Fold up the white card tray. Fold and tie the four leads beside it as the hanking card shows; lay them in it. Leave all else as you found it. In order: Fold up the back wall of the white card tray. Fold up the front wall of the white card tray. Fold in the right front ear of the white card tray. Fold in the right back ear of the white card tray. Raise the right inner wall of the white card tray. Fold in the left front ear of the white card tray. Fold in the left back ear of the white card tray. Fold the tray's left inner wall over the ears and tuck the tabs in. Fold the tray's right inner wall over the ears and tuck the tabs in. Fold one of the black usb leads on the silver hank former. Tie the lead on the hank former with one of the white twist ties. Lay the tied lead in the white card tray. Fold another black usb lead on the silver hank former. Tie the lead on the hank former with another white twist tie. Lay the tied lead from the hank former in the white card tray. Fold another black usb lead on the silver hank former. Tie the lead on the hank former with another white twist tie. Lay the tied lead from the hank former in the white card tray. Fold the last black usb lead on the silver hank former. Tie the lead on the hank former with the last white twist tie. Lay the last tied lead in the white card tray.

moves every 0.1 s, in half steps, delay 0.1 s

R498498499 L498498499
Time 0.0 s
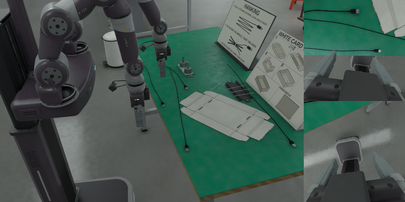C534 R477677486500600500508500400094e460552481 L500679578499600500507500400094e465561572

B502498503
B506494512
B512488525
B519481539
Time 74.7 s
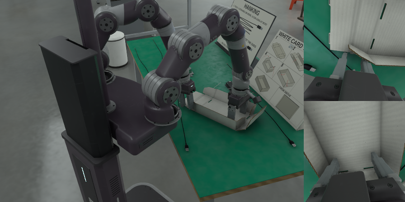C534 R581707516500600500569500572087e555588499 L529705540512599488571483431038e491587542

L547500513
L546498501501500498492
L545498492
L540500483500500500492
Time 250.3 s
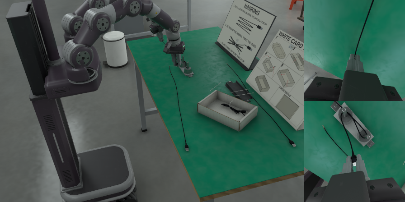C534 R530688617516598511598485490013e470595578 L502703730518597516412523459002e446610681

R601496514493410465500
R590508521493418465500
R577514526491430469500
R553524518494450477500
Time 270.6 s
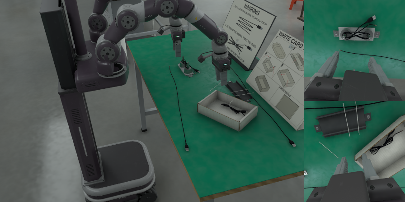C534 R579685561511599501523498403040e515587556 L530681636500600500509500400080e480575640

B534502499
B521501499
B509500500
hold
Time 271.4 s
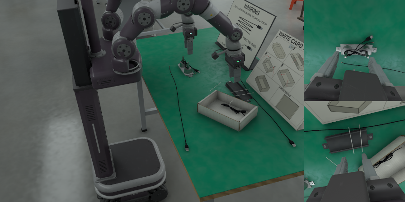C534 R587685563511599501523498403040e525588559 L539681639500600500508500400080e489575643

hold
hold
R485534499499500506481
R474570498499500515473
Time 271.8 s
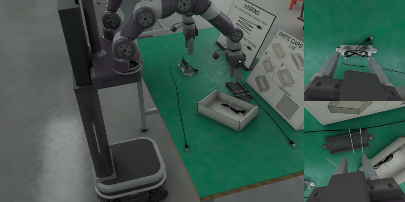C534 R588685563511599501523498403037e526589559 L540681639500600500508500400080e489575643

R473582500499500515500
R480566499500500509500
R489550499
R494536499
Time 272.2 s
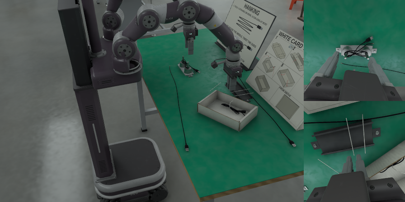C534 R583703563501600500523500403013e531598559 L540681639500600500508500400080e489575643

R496520500500500500500
R497506501
hold
hold
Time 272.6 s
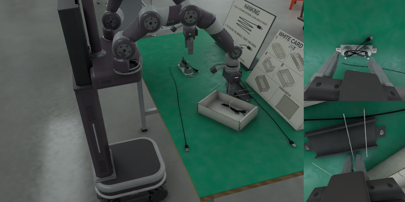C534 R583706563501600500523500403013e531600559 L540681639500600500508500400080e489575643

R497496501500500500487
hold
hold
hold
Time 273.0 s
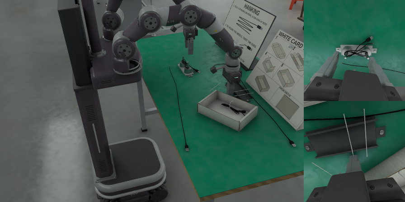C534 R583705563501600500523500403000e531600559 L540681639500600500508500400080e489575643

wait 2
R491452504499492497500 L483496503500538496485
R482408513500480496500 L466492505503578490475
R469404543500446496500 L457490505503594486500
R464430571499410497500 L458494503506596483495
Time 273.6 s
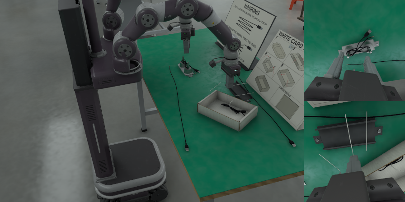C534 R580692566504600501540499408000e525589561 L534680639506600500465502406055e484571643

R466460588496392498500 L465498502510596480500
R472480594496390498500 L469498500511594479503
R475492593496394498500 L469502495515594476500
R479496588497400496500 L469506491519594472509
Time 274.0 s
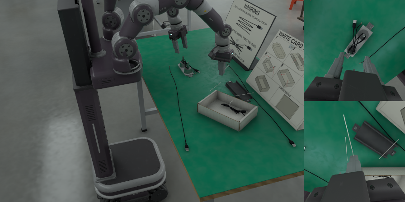C534 R573687587505600501596496471000e520584571 L527681639524597498412521458061e475567643

R485498582499410497500 L470512489522586471500
R489498575499418497500 L472516488523576469500
R491500561499434497500 L478516486518562473508
R494498542500456496500 L487512491513540480500
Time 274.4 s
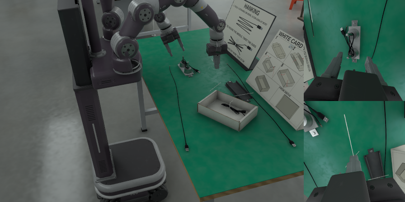C534 R571687600506600502598494521000e518585579 L523684637540592495409540506070e466569643

R496498525501474498500 L493508496511522488500
R498498517501480498500e500500504 L497506496509516491500e482516500
R498498517501482498500 L497506496506516492500
R495498518501482498500 L495504497506516492500e498504499
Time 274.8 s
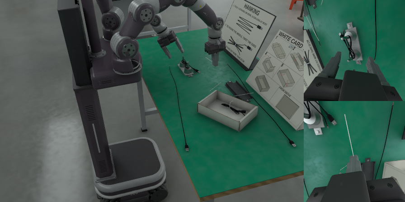C534 R571687605507600503592493537000e518586581 L522686636546588494414546522070e463573644

R496496521499480497500 L495504497507514490500
R497500519499480497500e501502507 L495506497507516490500e518500496
R496500516500480500500e498508508 L496506495507516490500
R496498516500482500500e496508507 L496504495507516490500e517502497
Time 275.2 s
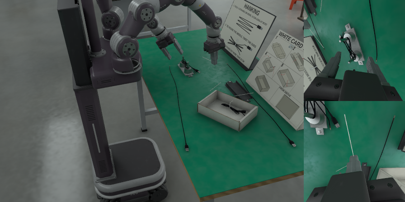C534 R570687609507600503586492550000e518586583 L521687635551586493421550534070e465573643

R493498535499464497500 L497512496515526483503e530510493
R493498566499434493500e497506514 L501522494527546469500e559526490
R490502589498410490500 L504532493537556458503e567554487
R491504601496400487500e493514526 L510536494542558454500e556576491
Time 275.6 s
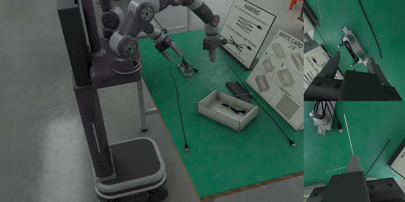C534 R569687621509599506557490582000e516589589 L522691634565576491445555563075e475578641

R492508604497400485500e492528550 L507528495534542464500e530552499
R493512602497402485500e496518529 L502512496517520480500e516538499
R487534590495408488500
R482566570493416492500
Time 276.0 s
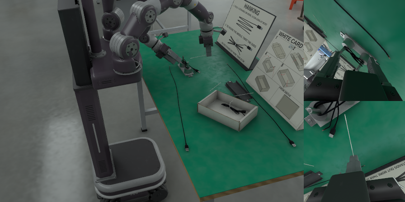C534 R567691642513599510489492599000e515595599 L523695634574566488468551580075e479588640

R483572543495440497500
R491540518498472499500
R498508504501492498500
hold
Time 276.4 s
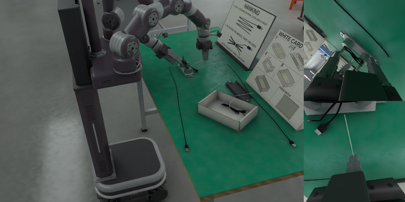C534 R565700648512599510462495592000e516604604 L523695634574566488468551580075e479588640

hold
hold
L500498500
hold
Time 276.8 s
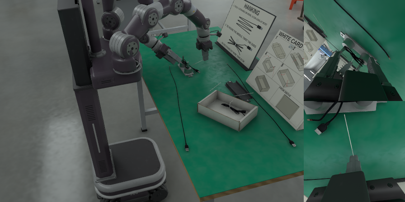C534 R565700648512599510462495592000e516603604 L523695634574566488468551580075e479588641

hold
R498498495
hold
hold
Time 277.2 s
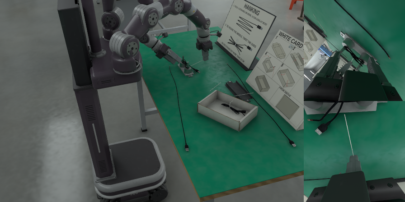C534 R565700647512599510462495593000e516603603 L523695634574566488468551580075e479588641

hold
R464506486495500506500
R431512473489498512500
R424512472489498512500
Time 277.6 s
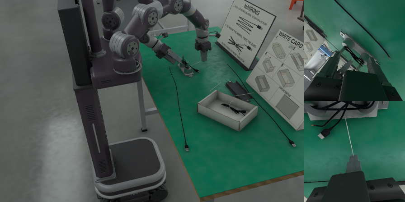C534 R559702645508599507462497593000e514601604 L523695634574566488468551580075e479588641

R434510475490500511500
R442510477491500509500
R448508478494500508500
R465506484
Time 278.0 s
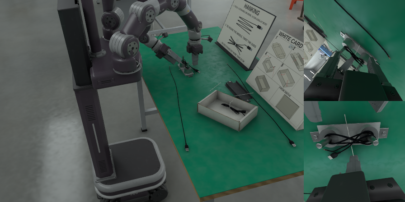C534 R546704640502600501462500593000e511598604 L523695634574566488468551580075e479588641

R486500493498500504500
R498498499
hold
hold
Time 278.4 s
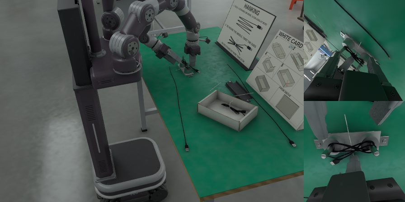C534 R545705639500600500462500593000e511598604 L523695634574566488468551580075e479588641

R498498499 L498500499500502500470
L503510499502502501500
L507522499504502505460
L509528500505502507473
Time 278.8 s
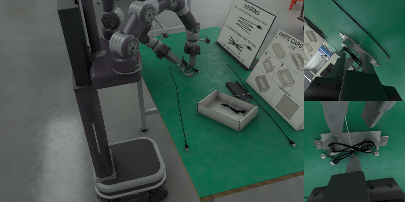C534 R545705639500600500462500593000e511598604 L524698634573567488468549581018e481589641

L512528499504502506493
L519526498503502504500
L521524498
L515514497
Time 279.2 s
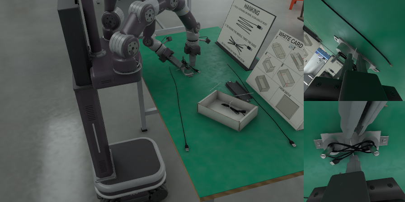C534 R545705639500600500462500593000e511598604 L528703634571569488468547582014e485594641

L504504497
hold
L496498500500500500486
hold
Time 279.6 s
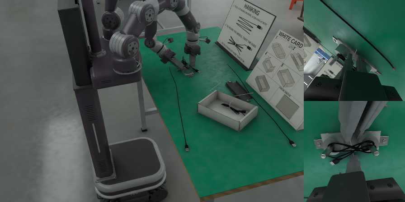C534 R545704639500600500462500593000e511598604 L528704634571569488468547582006e485595640

hold
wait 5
L497496496
hold
L496498498
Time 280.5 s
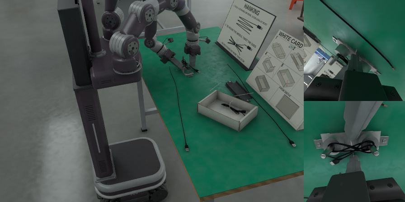C534 R545705639500600500462500593000e511598604 L528704634571569488468547582000e485594640

hold
hold
R498498499 L496496498
R496496498501502498500 L496492500498498499500
R496494498 L496492500490492502500
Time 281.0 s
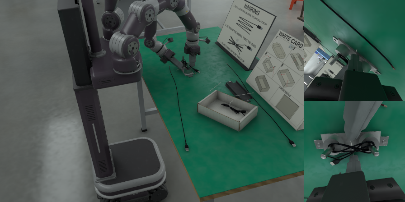C534 R544704639500600500463500593000e510597604 L528703634571569489467547582000e485594640

R495490497 L496492500480482503500
R496488498 L497492501469470504500
R497486496 L499492502460460504500
R497488496 L499496502453456505500
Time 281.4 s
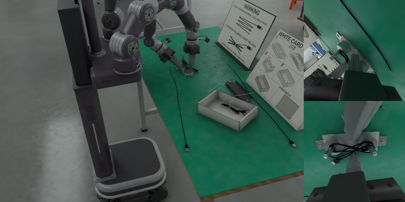C534 R544702639501600500463500593000e510596604 L528702634572568488449564557000e484593641

R496488498 L498498499450454506500
R496488500 L498498499449454508500
R496488498 L498498499449454508500
R496490498 L497498501450454506500
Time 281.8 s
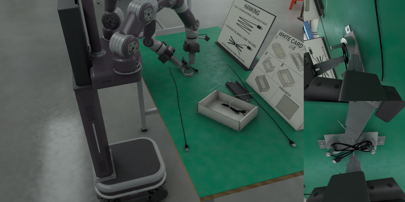C534 R544700639501600500463500593000e509594603 L528702634573568488434574517000e485594641

R496490498 L498500499450454506500
R496488498501500498500 L500500500449456508500
R496488498 L500498500447456507500
R496488498 L498498499448454505500
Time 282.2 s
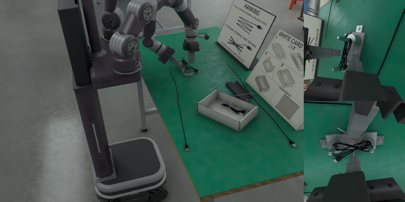C534 R543698639501600501463500593000e508592603 L528702635574566487434568468000e485595642

R495490497 L498498499450454506500
R496490495 L500500500449456508500
R496488495 L501500498447456507500
R493486496 L501498498444454505500
